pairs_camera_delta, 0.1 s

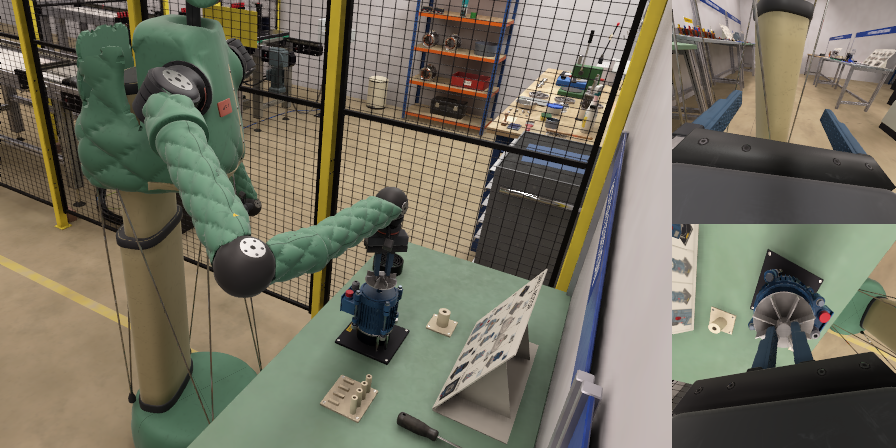R 128 130 1459, -7 88 47, -99 1 -17, 20. L -477 -7 2138, -51 34 -79, -86 -20 47, 110. Base. Camera 1036, 7 -88 -47

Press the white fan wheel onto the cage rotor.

R: position x=+0 y=+0 z=+0 rotation rx=+0.0 ry=+0.1 rz=+0.0 grip=-20 | L: position x=+0 y=+0 z=+0
